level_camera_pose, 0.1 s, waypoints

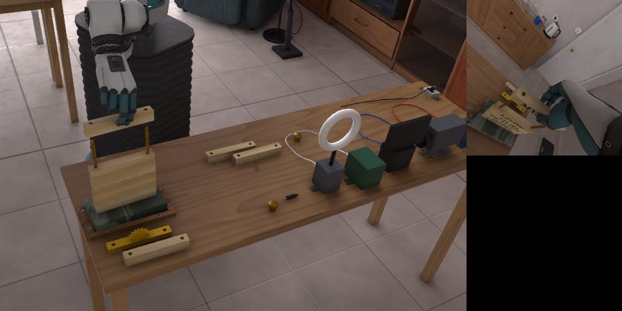R -201 668 928, -10 98 -16, 50 -8 -86, 19, tips 13 32 126, 22 66 125, 3 66 124, -10 40 66, -21 39 60. Base. Camera 968, 5 63 77, 100 -8 0
R450667482490598484550492414019t500500500i500500500m500500500r500500500l500500500 B500500500

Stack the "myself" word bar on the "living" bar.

R449669482490598485550492414005t500515496i500494498m500493498
